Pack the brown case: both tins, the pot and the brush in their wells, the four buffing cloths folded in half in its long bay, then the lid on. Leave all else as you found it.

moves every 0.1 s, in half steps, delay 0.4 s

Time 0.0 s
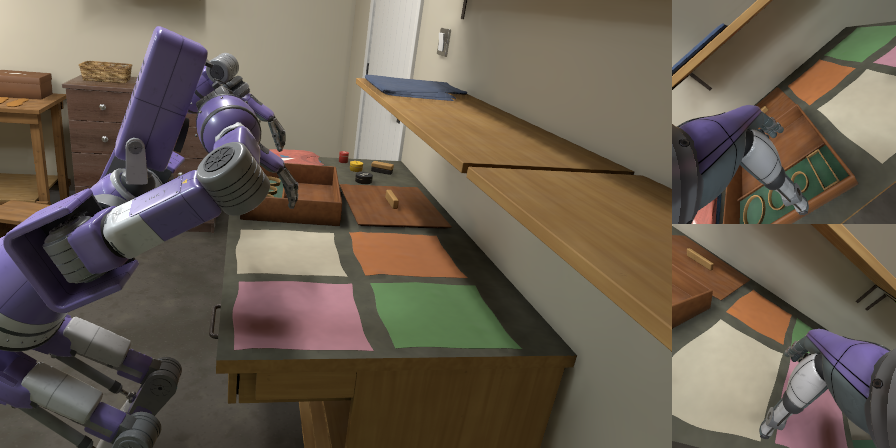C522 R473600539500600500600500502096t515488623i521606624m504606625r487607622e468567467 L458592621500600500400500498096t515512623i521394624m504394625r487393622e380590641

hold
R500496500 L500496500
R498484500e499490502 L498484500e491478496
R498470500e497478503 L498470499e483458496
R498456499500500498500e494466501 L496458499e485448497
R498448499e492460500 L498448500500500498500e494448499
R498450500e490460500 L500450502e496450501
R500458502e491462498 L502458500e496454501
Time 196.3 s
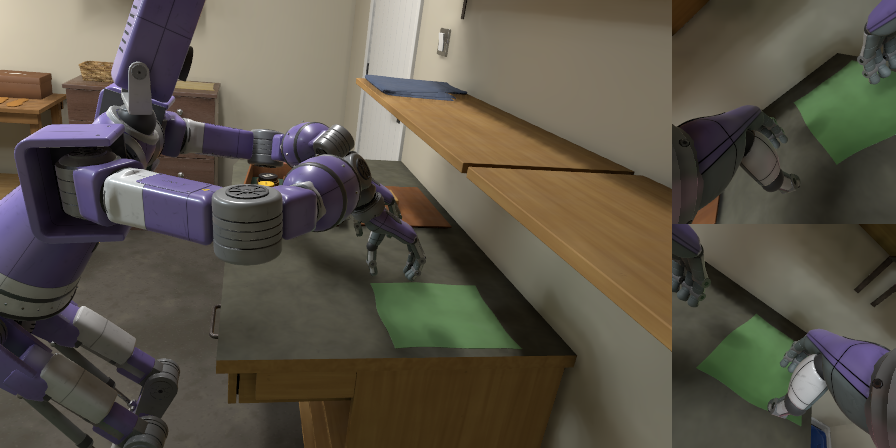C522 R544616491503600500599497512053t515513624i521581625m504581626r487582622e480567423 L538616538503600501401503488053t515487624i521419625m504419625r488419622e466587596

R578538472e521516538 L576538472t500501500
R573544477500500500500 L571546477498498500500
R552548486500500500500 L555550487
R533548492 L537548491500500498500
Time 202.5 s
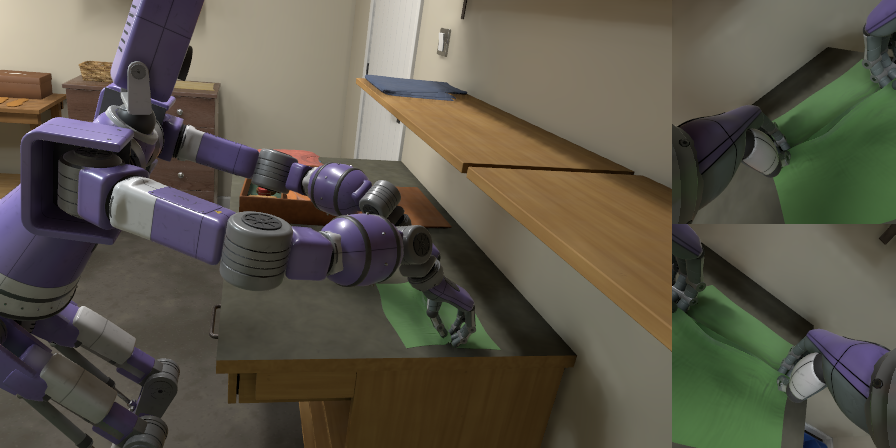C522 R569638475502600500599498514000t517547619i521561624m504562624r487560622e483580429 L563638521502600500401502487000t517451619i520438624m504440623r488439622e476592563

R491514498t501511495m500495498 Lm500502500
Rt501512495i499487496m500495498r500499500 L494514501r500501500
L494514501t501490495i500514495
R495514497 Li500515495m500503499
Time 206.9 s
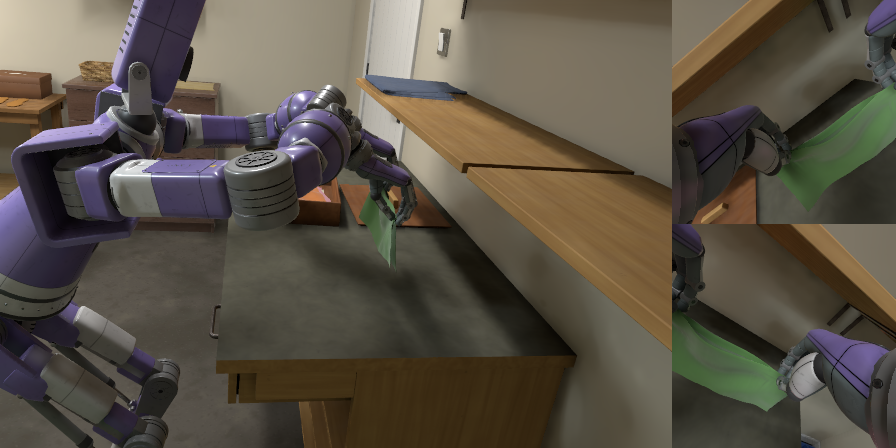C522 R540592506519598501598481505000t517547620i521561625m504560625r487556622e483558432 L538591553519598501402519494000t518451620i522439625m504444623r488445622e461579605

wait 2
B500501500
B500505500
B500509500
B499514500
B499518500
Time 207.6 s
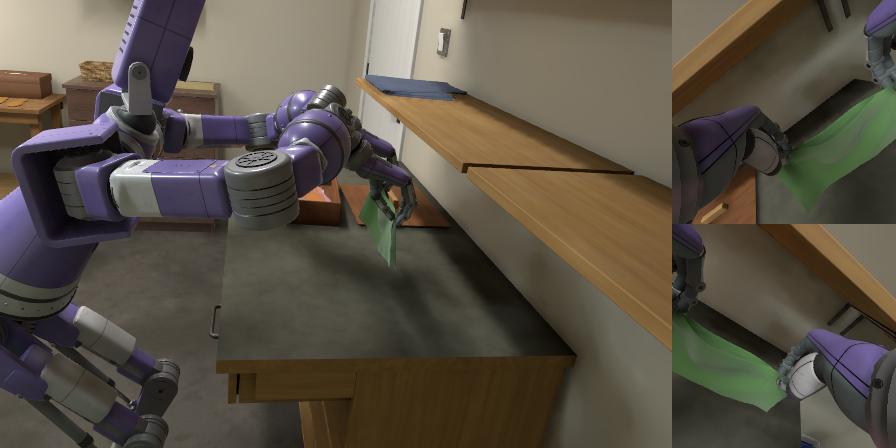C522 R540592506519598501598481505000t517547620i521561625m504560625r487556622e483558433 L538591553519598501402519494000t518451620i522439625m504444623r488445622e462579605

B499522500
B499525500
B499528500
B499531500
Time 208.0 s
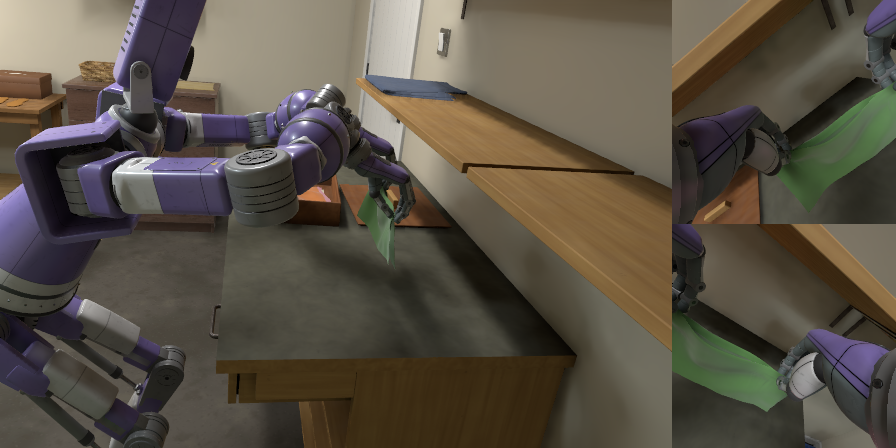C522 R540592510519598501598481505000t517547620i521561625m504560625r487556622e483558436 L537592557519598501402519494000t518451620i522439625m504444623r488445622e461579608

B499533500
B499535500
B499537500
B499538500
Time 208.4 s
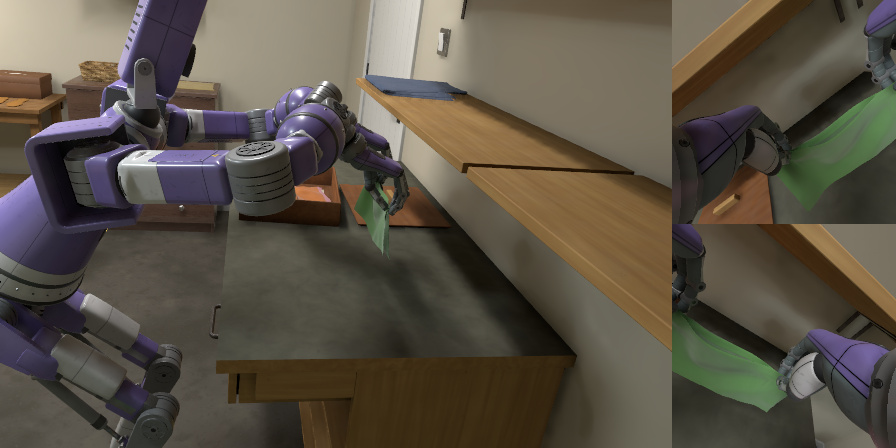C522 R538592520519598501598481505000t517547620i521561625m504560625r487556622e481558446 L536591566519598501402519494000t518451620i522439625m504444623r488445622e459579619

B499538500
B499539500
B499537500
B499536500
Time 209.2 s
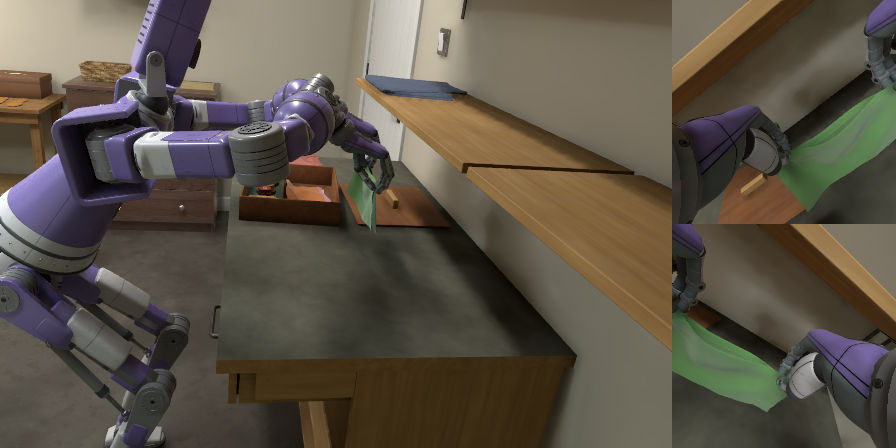C522 R533592553519598500598481505000t517547620i521561625m504560625r487556622e476558478 L531591600519598501402519494000t518451620i522439625m504444623r488445622e455579650

B500523500
B499519500
B499515500
B499511500
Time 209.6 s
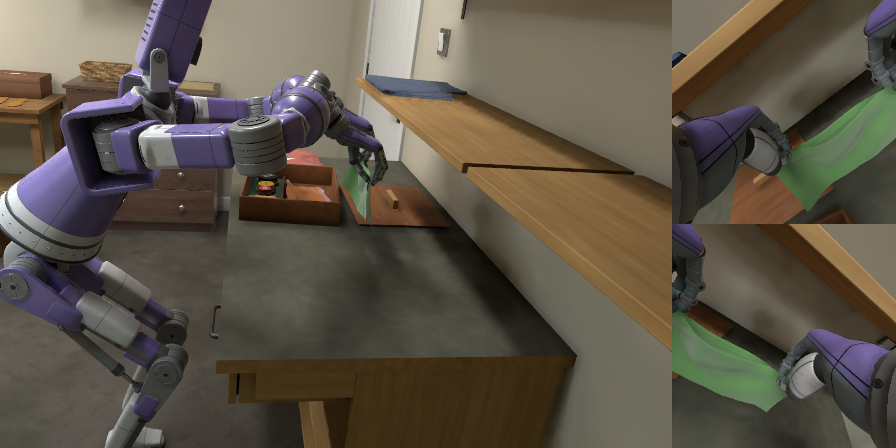C522 R531592567519598500598481505000t517547620i521561625m504560625r487556622e474558492 L528591613519598501402519494000t518451620i522439625m504444623r488445622e452579664

B500507500
hold
hold
hold
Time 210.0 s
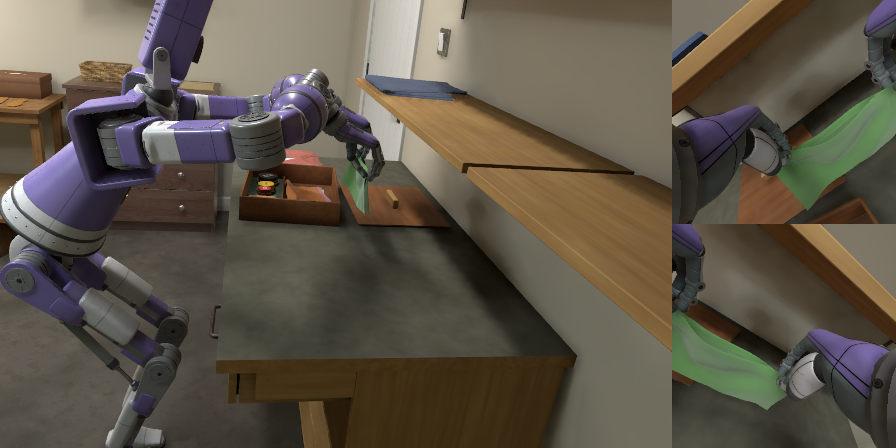C522 R530592574519598500598481505000t517547620i521561625m504560625r487556622e473558500 L527591620519598501402519494000t518451620i522439625m504444623r488445622e451579673

hold
hold
hold
hold
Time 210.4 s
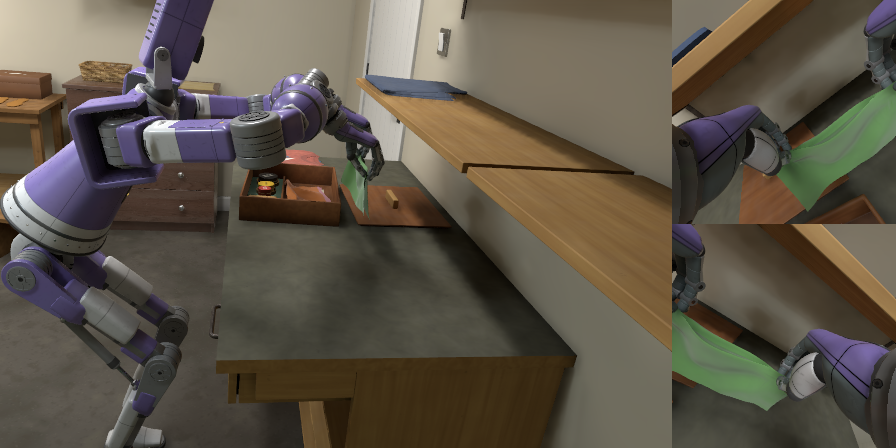C522 R530592575519598501598481505000t517547620i521561625m504560625r487556622e473558502 L527591622519598501402519494000t518451620i522439625m504444623r488445622e451579675

hold
hold
hold
hold
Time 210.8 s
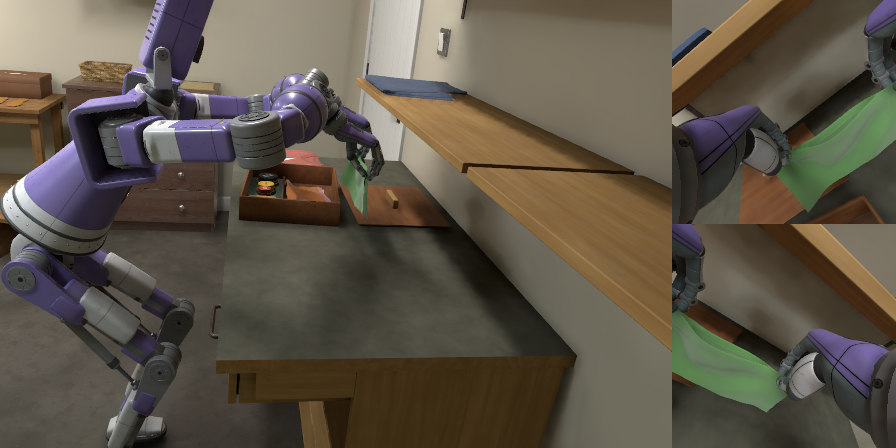C522 R530592575519598501598481505000t517547620i521561625m504560625r487556622e473558502 L527591622519598501402519494000t518451620i522439625m504444623r488445622e451579674

hold
hold
hold
hold
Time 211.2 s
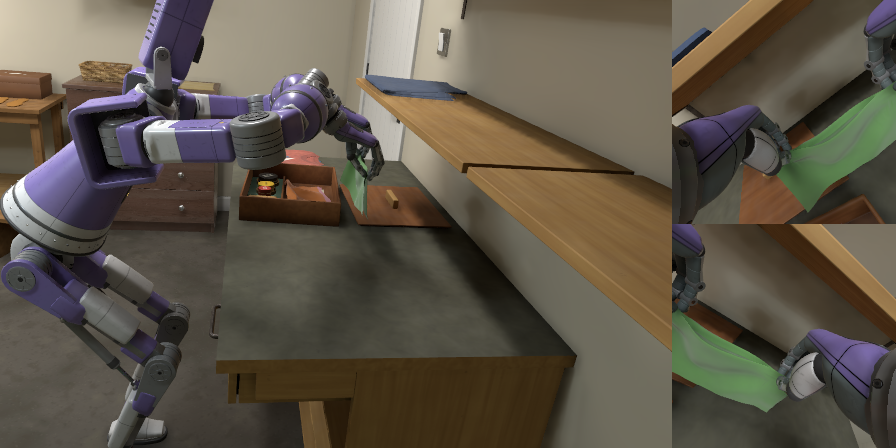C522 R530592575519598501598481505000t517547620i521561625m504560625r487556622e473558502 L527591622519598501402519494000t518451620i522439625m504444623r488445622e451579674

hold
hold
hold
R501500512 L501500512
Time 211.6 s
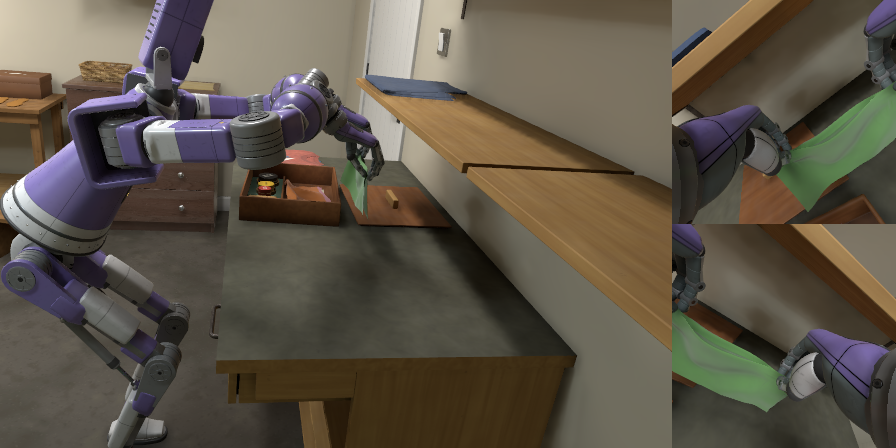C522 R530592575519598501598481505000t517547620i521561625m504560625r487556622e473558502 L527591622519598501402519494000t518451620i522439625m504444623r488445622e451579674

R502500524 L502500526
R501502541 L502502543
R503502555501500498500 L503504555500500498500
R503504567 L503506567
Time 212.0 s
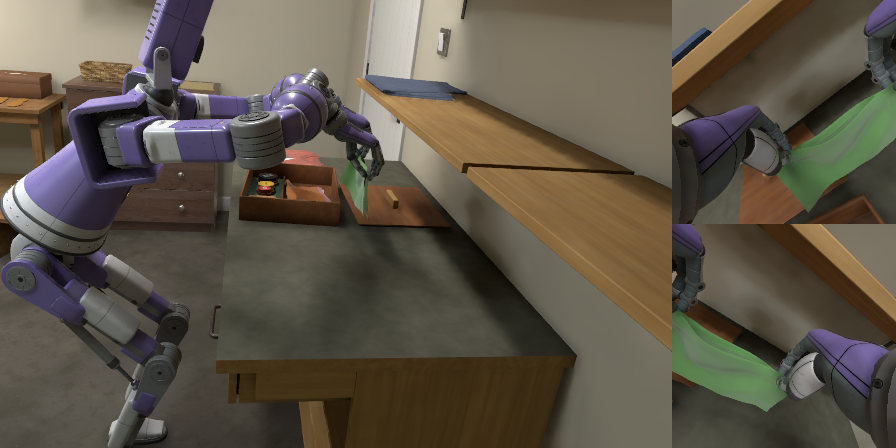C522 R530592575519598501598481505000t517547620i521561625m504560625r487556622e473558502 L527591622519598501402519494000t518451620i522439625m504444623r488445622e451579674

R501508576500500498500e514494569 L502508578500500498500
R500510578500500498500 L500510578e458502539
R500508578 L500512578
R498510581 L500512578
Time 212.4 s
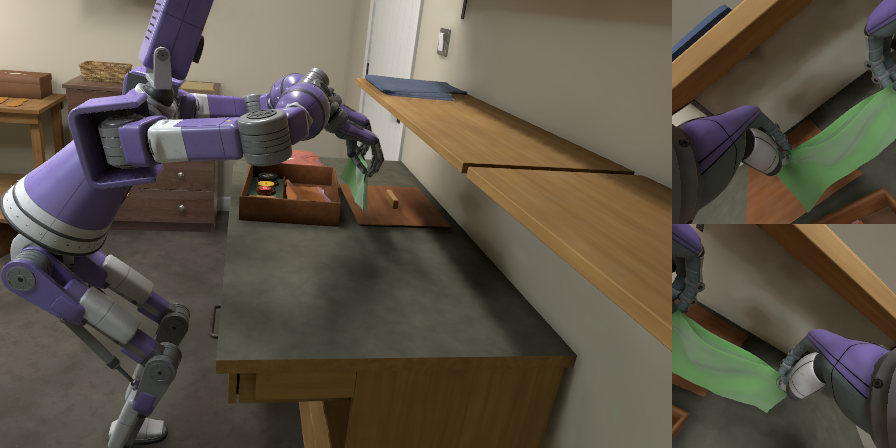C522 R530592585520598501598480505000t517547620i521561625m504560625r487556622e475558509 L528592632520598501402520494000t518451620i522439625m504444623r488445622e447580679

R498518579 L498518579
R497518577 L495520577
R494520571 L494520573
R492522561 L494522563
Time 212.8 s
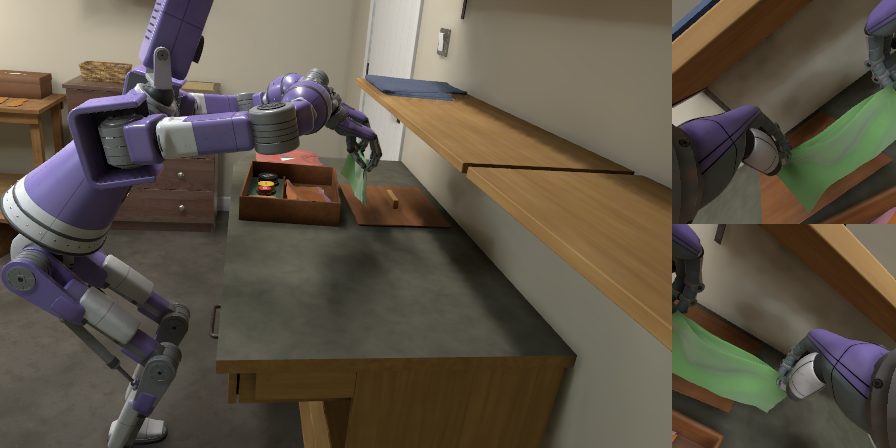C522 R531594602520598501598480505000t517547620i521561625m504560625r487556622e478557525 L528594649520598501402520494000t518451620i522439625m504444623r488445622e439581687

R493520551 L493520551
R496514536 L496514536
R497510523 L497508523
R494508510 L494506510
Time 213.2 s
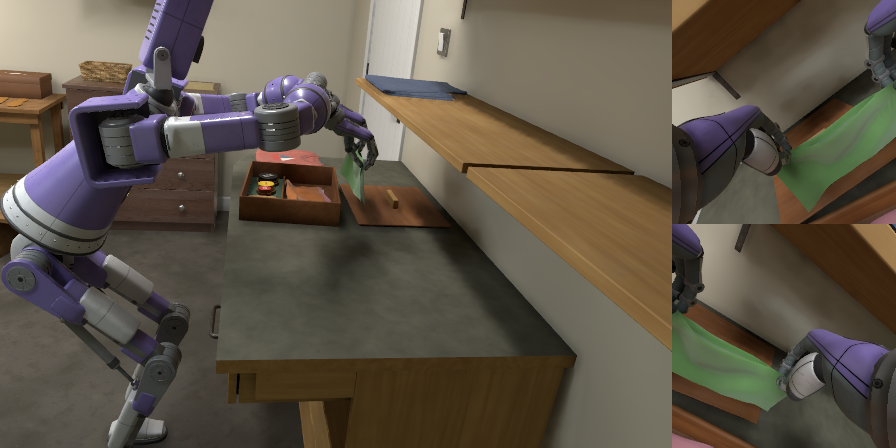C522 R530598618520598501598480505000t517547620i521561625m504560625r487556622e478560541 L527598665520598501402520494000t518451620i522439625m504444623r488445622e430583692

R490506502e500496498 L490506502
R485508497e501492494 L484508500
R479510497e502498489 L479510499
R473512498500500502500 L475512498500502502500e476494512
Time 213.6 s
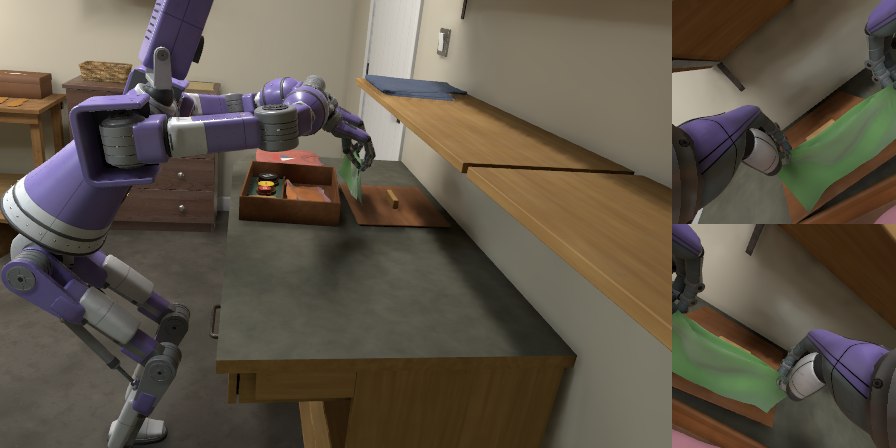C522 R529601625521598501598479505000t517547620i521561625m504560625r487556622e476562549 L526601672520598501402520494000t518451620i522439625m504444623r488445622e426584695

R471512499 L470514497
R469510499499500504500 L467510498499500504500
R467512498499500506500 L467512498
R467510498499500506500 L467510499499500504500
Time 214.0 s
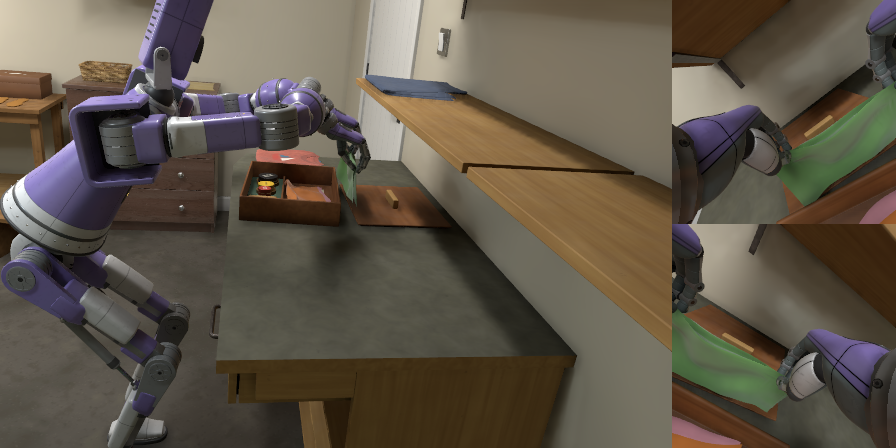C522 R525603625521598501598479505000t517547620i521561625m504560625r487556622e477562548 L522603672520598501402520494000t518451620i522439625m504444623r488445622e423584696

R467510498499500504500 L467510498499500506500
R467510498499500504500 L467510498
R469512499 L469514499501500504500
R469516499 L469516499
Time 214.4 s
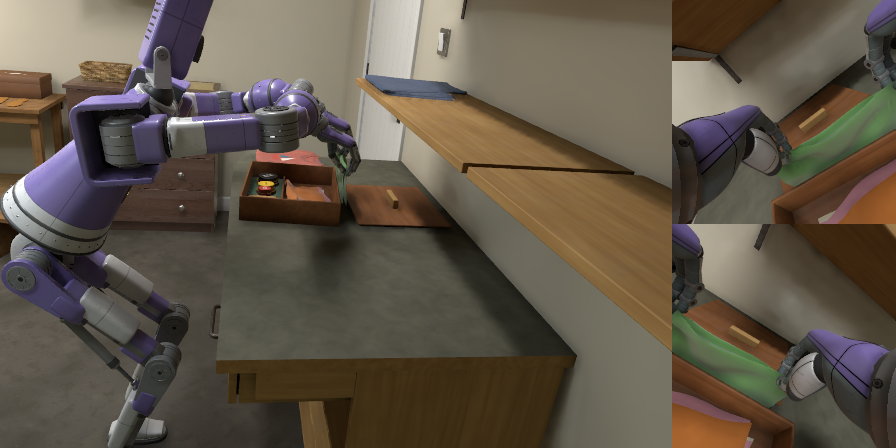C522 R518606625518598501598482505000t517547620i521561625m504560625r487556622e477563547 L515606671518598501402518495000t518451620i522439625m504444623r488445622e417583699

R469518499500500502500 L469516499499500502500
R470518497 L470518497499500502500
R473518498499500502500 L470518497
R473520498e500502500 L471520499
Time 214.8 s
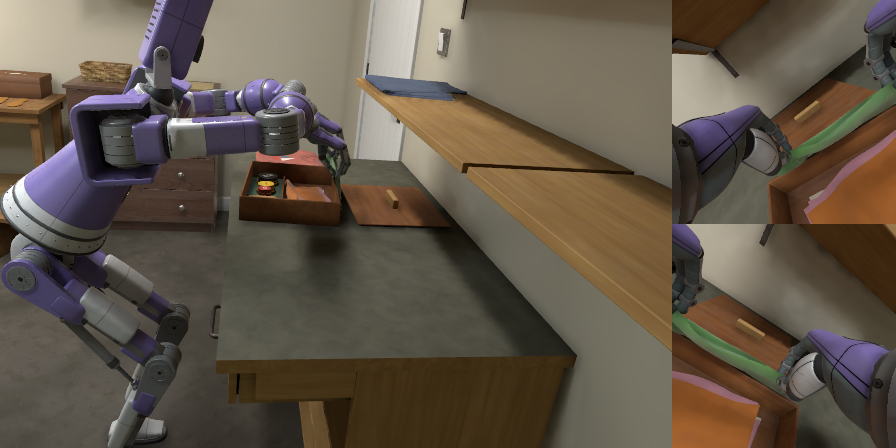C522 R511608624515599501599485505000t517547620i521561625m504560625r487556622e477564546 L508608671515599501401515494000t518451620i522439625m504444623r488445622e411582701

R471520499500500500500 L473520500
R471522499 L473522498500500498500
R473522498500500498500 L473522498
R473524498499500496500 L473524498500500498500
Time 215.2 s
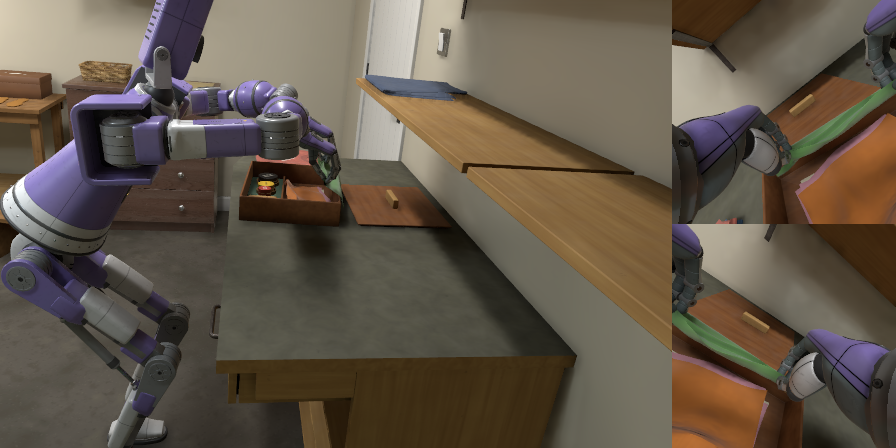C522 R505612624514599501599486505000t517547620i521561625m504560625r487556622e478566546 L502612671514599501401514494000t518451620i522439625m504444623r488445622e405581703

R475524500 L475524498501500496500
R475526500501500498500 L475526498
R475526500501500498500 L475526500500502498500
R475526500499500496500 L477526499500500498500
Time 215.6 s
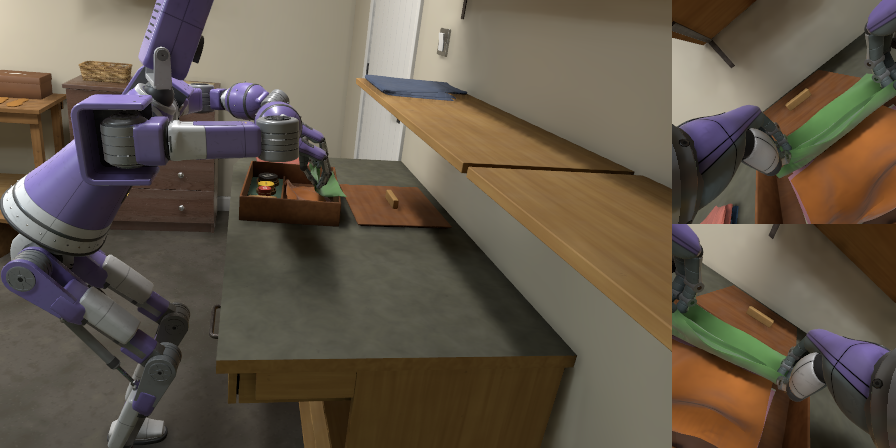C522 R498617623515599501599485505000t517547620i521561625m504560625r487556622e478568547 L496617670515599500401515494000t518451620i522439625m504444623r488445622e398579704

R477526497 L477526499500500498500i498515495
R477526497500500498500 L477528497500500498500
R479528499501500498500 L477526499499500496500t500488495
R482524500e497530505 L481524498m500502500
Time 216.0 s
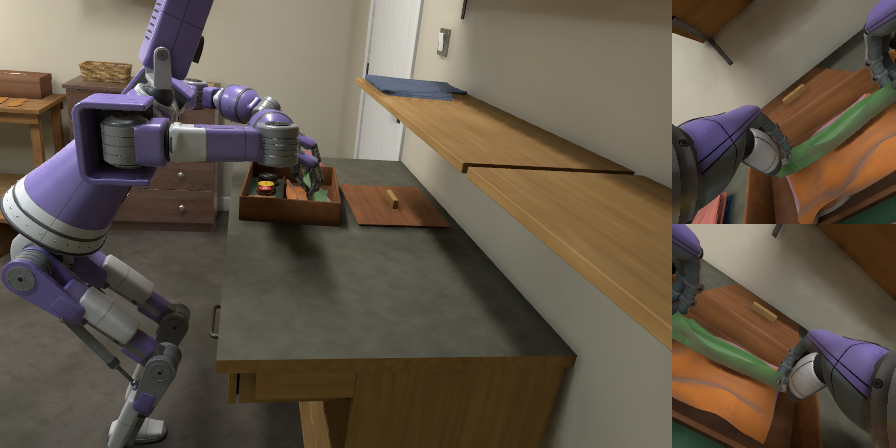C522 R493622623518598501598482505000t517547620i521561625m504560625r487556622e477571548 L491622670518598501402518495000t518451620i522439625m504444623r488445622e392576704

R485518499500500498500e497530505 L485520499i500516494
R490514500e498528500 L490514500502500500500t501488494m500503499
R494510499e498524500 L492510500t501487494r500501500
R496504499
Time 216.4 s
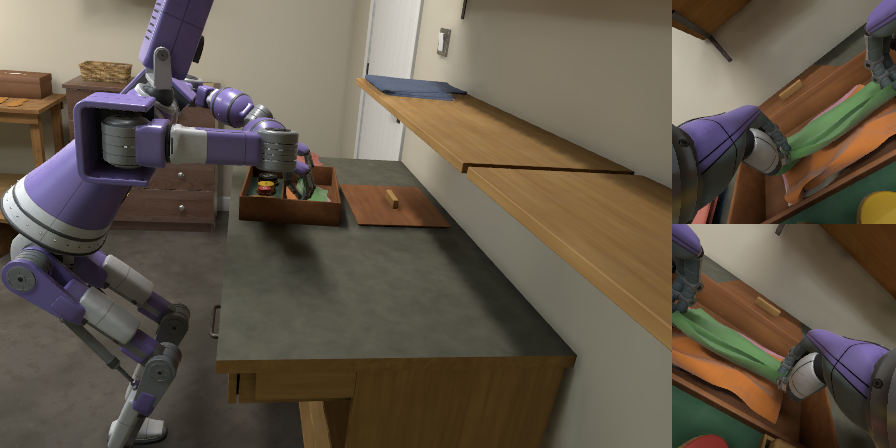C522 R489628623520598501598480505000t517547620i521561625m504560625r487556622e477575549 L486628670520598501402520495000t517451620i521438626m504444623r488445622e387574705

hold
Li498517494m500503499
L500500502500500498500
hold
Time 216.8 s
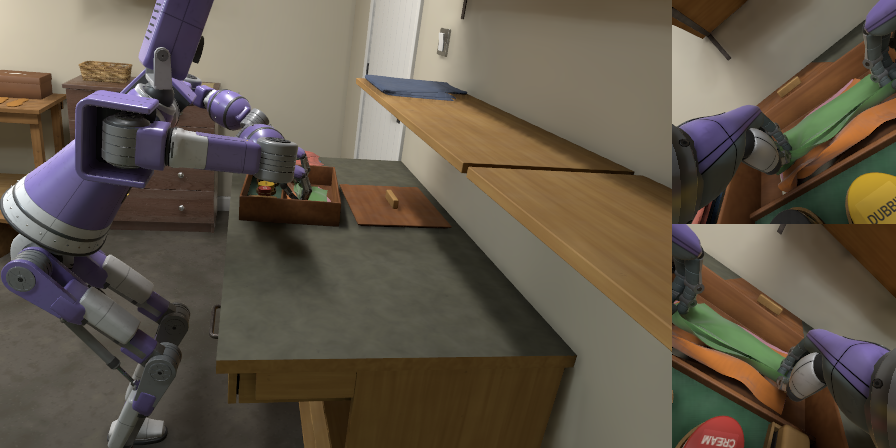C522 R486631623520598501598480506000t517547620i521561625m504560625r487556622e477581550 L484631670520598501402520495000t517451620i522439626m504444623r488445622e386573705

L500500500m501504499r500501500
hold
Lt501486493
hold
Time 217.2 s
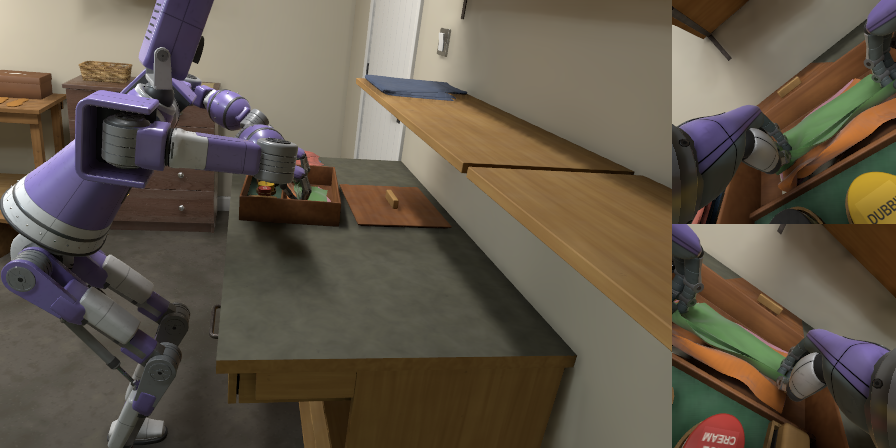C522 R486631623520598501598480505000t517547620i521561625m504560625r487556622e477581550 L484631670521598501402521495000t517451621i522439626m504444624r488446622e386573705

Rt501510496i499488496m500495498r500501500 Lt500489495i499515495m500502499r499499500
R500502500t499499500i500495498m500500499r500505500e498510500 L500502500t499502500i499507497m500497500r499494500
Rt498485503i500503500m500506500r500509500e498516499 Lt498517503i499497499m500490501r500488500
Rt498480504i500507501m500507501r501510499 Lt498523503i499494499m500488501r500488500
R498498500i500506501m500504501r500506500 L498498499t499516503i500497500m500496501r500496500
R492494500t500490501i500506500m500504500r500505500 L492494500t499512501i500494500m500495500r500495500
R488488501 L488486501500500502500t500505500i500497500m500497500
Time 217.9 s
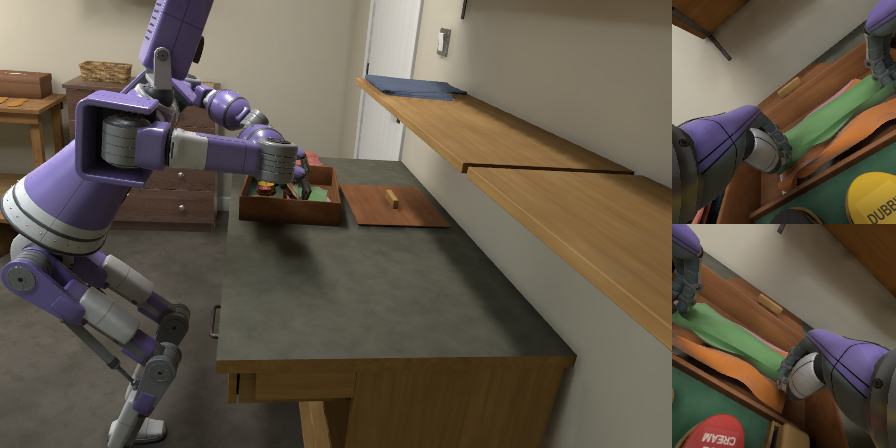C522 R486631623520598501598479505000t517546621i521561625m504560625r487557622e476582550 L484631670521598501402521495000t517451621i522439626m504444624r487445622e386573705

R487480499500500502500t500498500i500502500 L487480499t500503500
R489470498499500504500 L491470498499500504500
R494460499499500504500 L496462499499500506500
R502452500499500506500t500499500i500501500m500501500r500501500e504462499 L500452500499500506500t500501500i500498500m500499500r500499500
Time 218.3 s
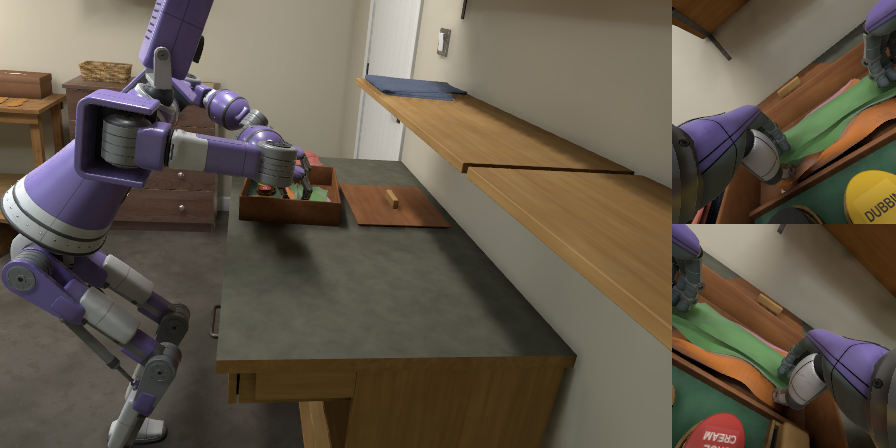C522 R486631623520598501598480505023t515528624i521566626m504566625r487566622e476583550 L483631670521598501402521495020t515471624i521436625m504435625r487435622e385572705

R508444500500500508500e506434492 L508442500500500508500
R514440499500500510500t500497500i500503500m500503500r500503500e505424486 L515440501500500510500t500503500i500497500m500497500r500497500
R518442498499500513500e501432487 L518444498499500513500
R519452495498500511500t500497500i500503500m500503500r500503500e499442486 L519454495498500511500t500503500i500497500m500497500r500497500
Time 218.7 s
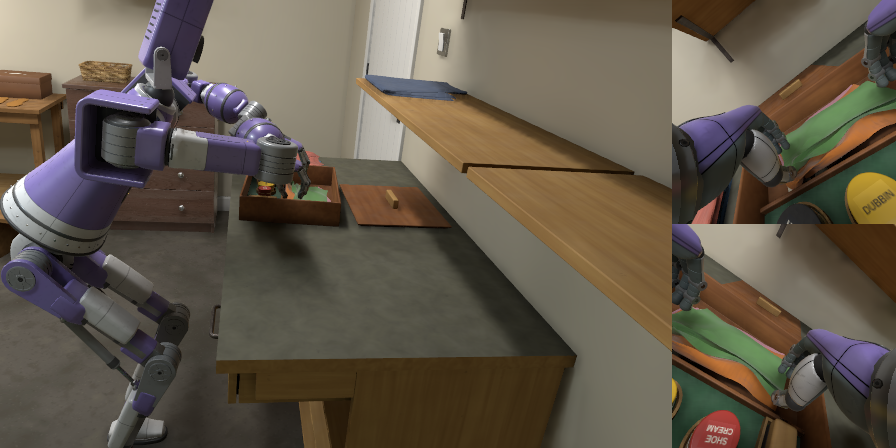C522 R483624623518598501598482505028t515525624i521568625m504568625r487569622e476581550 L481624669518598501402518495027t515474624i521432625m504432625r487431622e383569704

R518466496500500508500e499460486 L518466496500500508500
R514478497e498474492 L512478497
L506492499
hold
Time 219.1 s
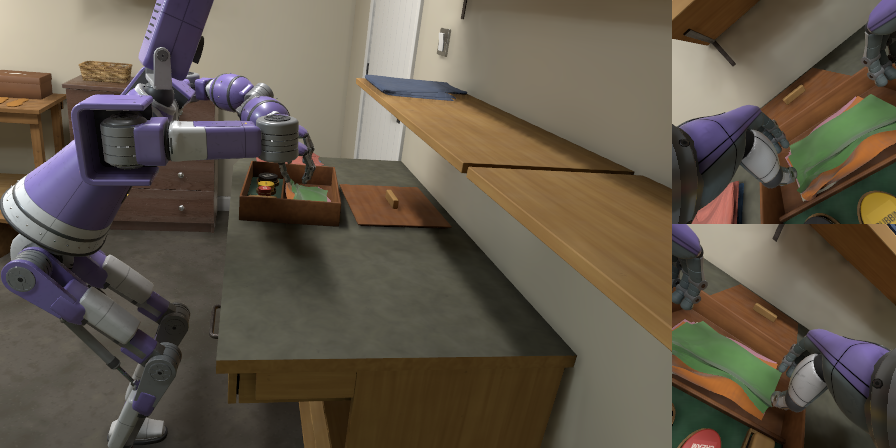C522 R486612622511599501599489506033t515523624i521571625m504571625r487571622e477566548 L483612669511599500401511494032t515477624i521429625m504429625r487429622e388572705

hold
R502500491 L512500497
R504500481500498500500 L526500496500500498500i500501500m500501500
R505500468500496500500 L541502492501498496500t500496500
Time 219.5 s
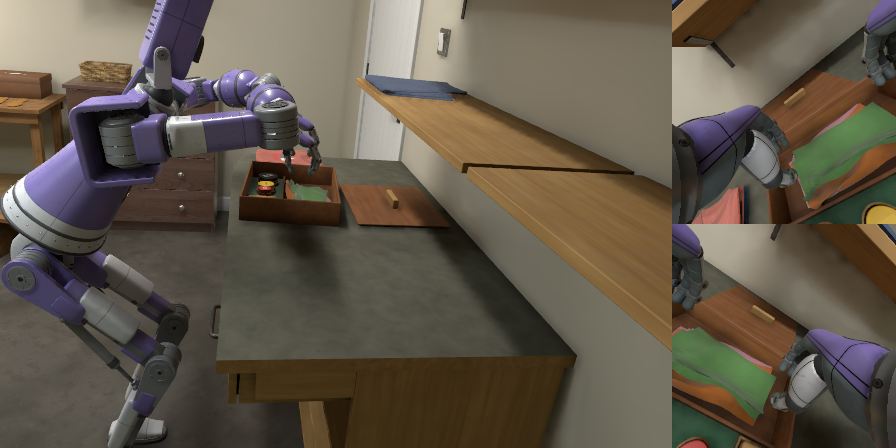C522 R488607622507600501600493506036t515521624i521572625m504572625r487573622e477560546 L486607669507600500400507494036t515478624i521427625m504427625r487427622e394575704

R507502459500494500500 L553502492501498494500t500500501e548522493
R509502449500494500500 L567504488500498492500
R509502442500492500500 L577506486500496492500t500501500r500501500
R511502440500492500500 L580508483501496494500
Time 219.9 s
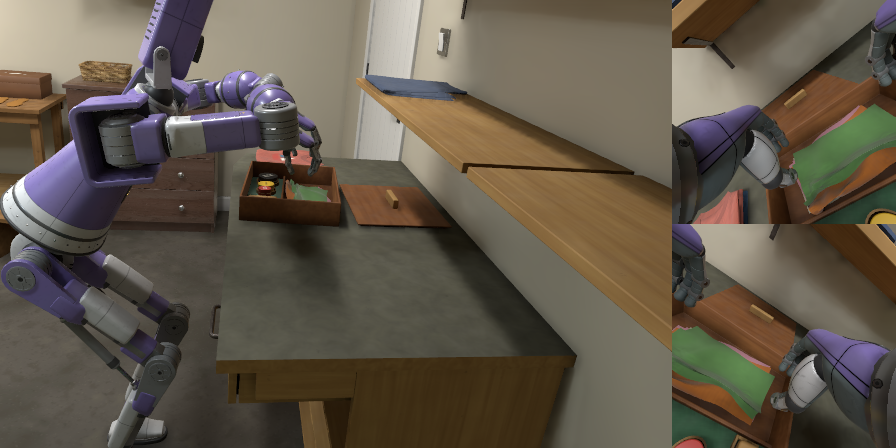C522 R489607620507600501600493506036t515521624i521572625m504572625r487573622e477561544 L488607668508600500400508494036t515478624i521427625m504428625r487427622e397577704

R511502440499492502500t500499500i500501500m500501500r500501500e498498429 L578508482503498493500
R509502440499492502500e493494428 L576510482502498491500
R509502440500492500500 L576510482502496491500
R511506442500492500500 L575512478500496492500
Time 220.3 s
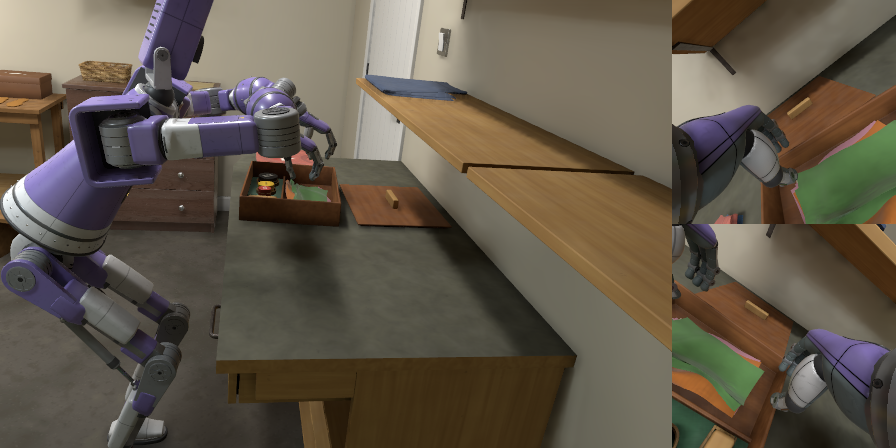C522 R490607611508600501599492510036t515521624i521572625m504572625r487573622e479562532 L500608666512599500401512493034t515478625i521428625m504428625r487427622e409582701

R513510442499492502500 L574516475501496494500
R512512444499492502500 L572518475501496494500
R512516444500492502500 L574522473502496491500e552510459
R512520444500492502500 L573524477
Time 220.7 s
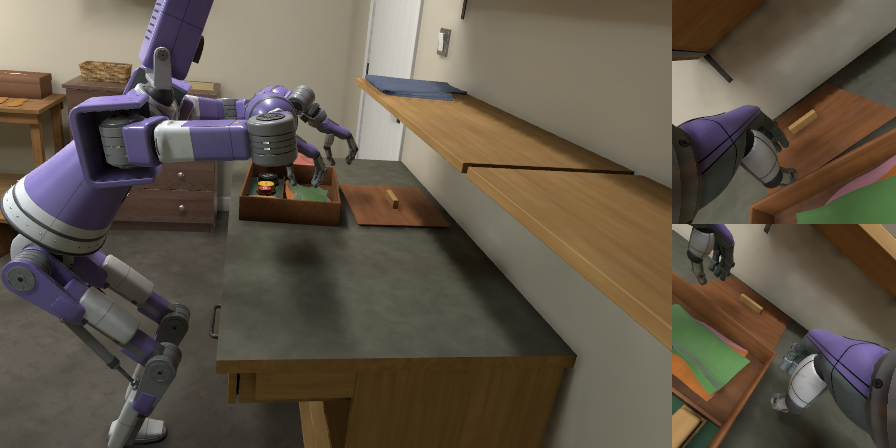C522 R492608597507600501598493517038t515521624i521573625m504573625r487574622e477562517 L519610662517599502402517490034t515477624i521428625m504428625r487428622e424588695

R512522446499490502500t500499500i500501500m500501500r500501500 L572526481501498496500
R511528448498490500500 L573532489501498496500
R509532451500492500500 L571536496i500501500m500501500
R507532459500494500500e472514451 L560536502500498498500t500496499
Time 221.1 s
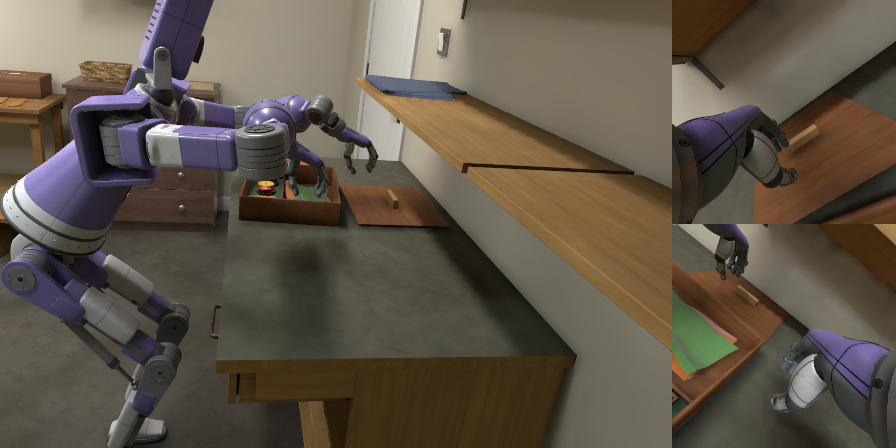C522 R495610584506600502597494523038t515521624i521573625m504573625r487574622e473565502 L535614656521598502403522488034t515477624i521428625m504428625r487428622e436592686

R507526468500496500500 L547532508t501500500
R506518480500496500500 L531522509t500501500
R501512487 L518514506
R501506494 L509508502
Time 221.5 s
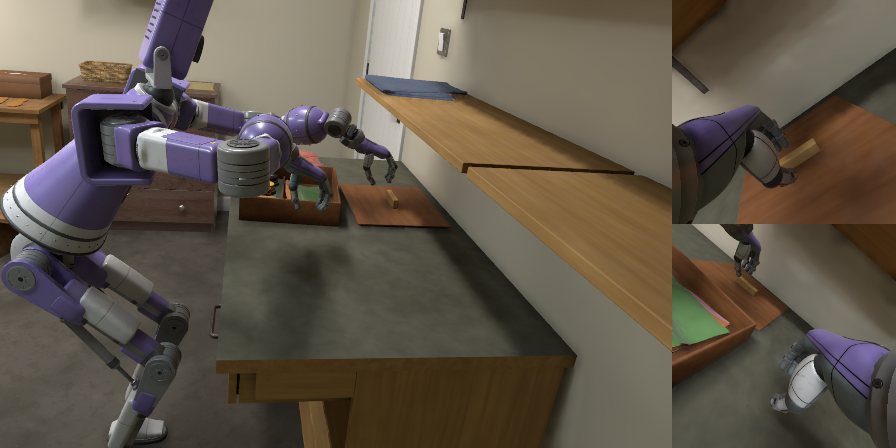C522 R497616573505600501595495530039t514520624i521574625m504574625r487575622e467569489 L551620654523597503404523487034t515477624i521428625m504429625r487428622e447593675

hold
hold
R500500500
hold
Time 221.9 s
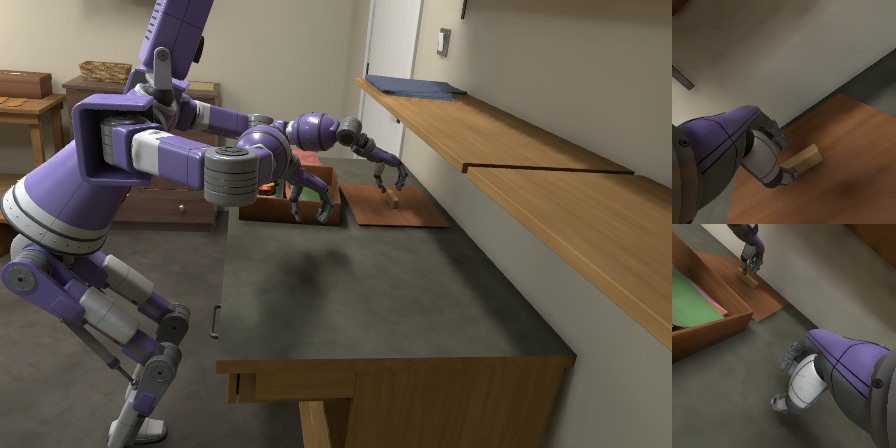C522 R498620568505600502594495533039t514520624i521574625m504574625r487575622e463571483 L558625655524597503404524486033t515477624i521429625m504429625r487428622e451594669

L500504500
L500510502
L502512501
L502512500
L500510500i500499500r500501500
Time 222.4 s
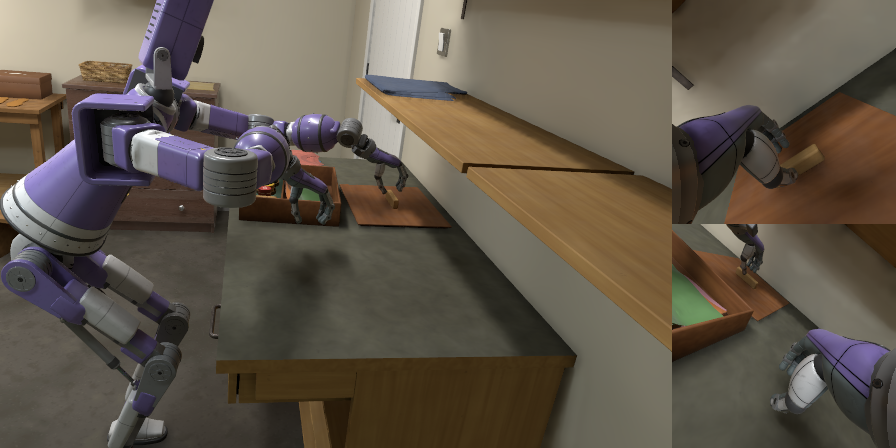C522 R498621567505600502594495532039t514520624i521574625m504574625r487575622e463571483 L559626655524597503404524486033t515478624i521429625m504429625r487428622e451594669

L500512500t500494499i500502500m500502500
L502512500t500500501i500499500m500499500
L502512500t501492499i500504500m500502500
L500512500t500501500i500501500m500501500r500501500
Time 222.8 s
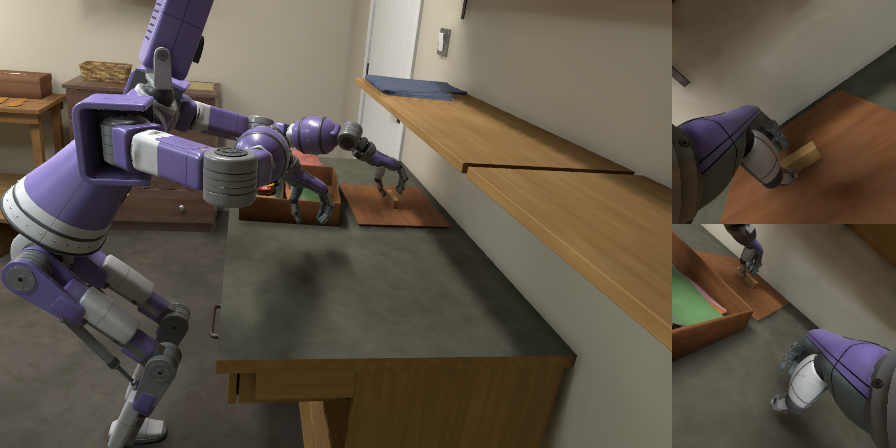C522 R498621567505600502594495532039t514520624i521574625m504574625r487575622e463571483 L559628655524597503404524486033t515478624i521429625m504429625r487428622e451595669

L500512500t500495499i500502500m500502500
L500512500t499503500i500499500m500500501
Lm500499500
Lt500503501
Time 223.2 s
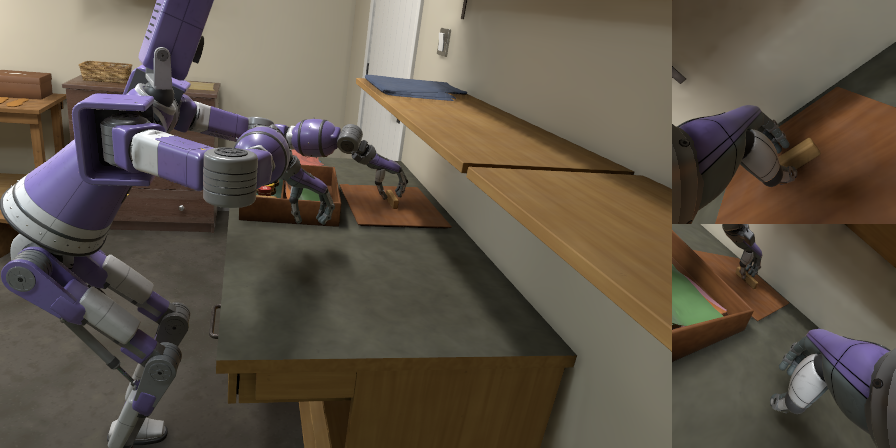C522 R498621567505600502594495532039t514520624i521574625m504574625r487575622e463571483 L559631655524597503404524486028t515473624i521431625m504430625r487429622e451596668

hold
hold
Lt500496500i500503500m500504500r500505500
Lt500495500r500506500
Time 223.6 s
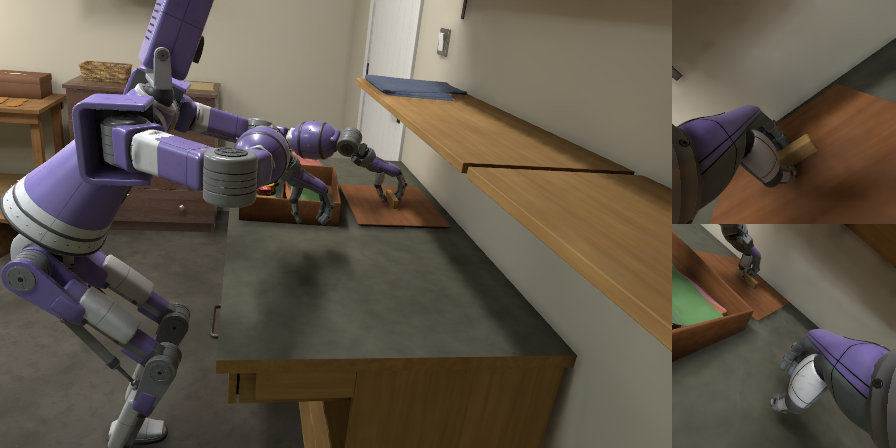C522 R498621568505600502594495532039t514520624i521574625m504574625r487575622e463571483 L559633655524597503404524486030t515475624i521430625m504430625r487430622e451597668

Lt500495500i500503500m500505500r500506500
Lt500495500i500503500m500505500r500506500
Lt500496500i500503500m500505500r500501500
Lt500496500i500503500m500505500
Lt500501500i500504501m500499500
Lt500501500m500499500
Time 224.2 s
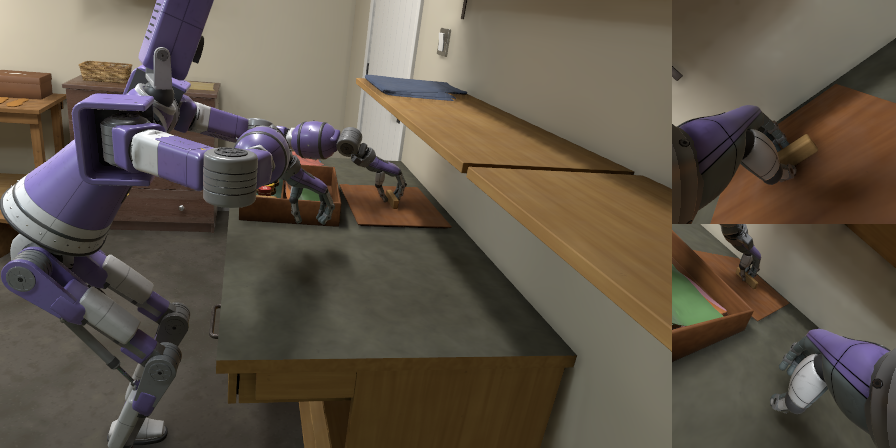C522 R498621568505600502594495532039t514520624i521574625m504574625r487575622e463571483 L559633655524597503404524486022t515471624i521433625m504434625r487435622e451597668

Li500505500
Lt501487496i500506497m500505498r500503499
Lt503471489i499514494m500510497r500505498
Lt505459480i499522490m500513495r501506498
